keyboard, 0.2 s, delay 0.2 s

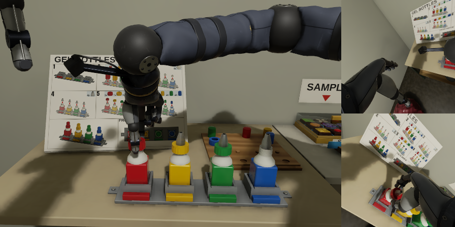R -68 228 506, 0 100 0, -5 0 100, 36, tips 15 21 124, 24 72 125, 7 71 125, -10 42 56, -22 42 51. L -180 29 284, 0 100 0, 75 0 -66, 96, tips 15 12 123, 21 -106 124, 4 -106 125, -13 -107 122, -28 -104 102. Base. Camera 351, 1 31 95, 100 -2 0

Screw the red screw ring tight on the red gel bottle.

R> q21 z8 ring 0 0 4 little 0 1 4
